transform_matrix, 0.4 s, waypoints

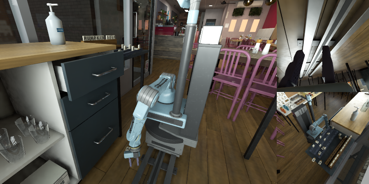R 107 450 184, -28 29 -91, -86 -49 11, 37. Base. Camera -127 988 982, 37 -83 -42, -91 -42 3
matrix: 0.413 -0.865 -0.285 0.107 -0.821 -0.489 0.294 0.450 -0.394 0.112 -0.912 0.184; gripper: 0.037
base: 0.000 0.000 0.000

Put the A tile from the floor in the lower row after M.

matrix: 0.422 -0.861 -0.283 0.109 -0.820 -0.496 0.284 0.446 -0.385 0.112 -0.916 0.119
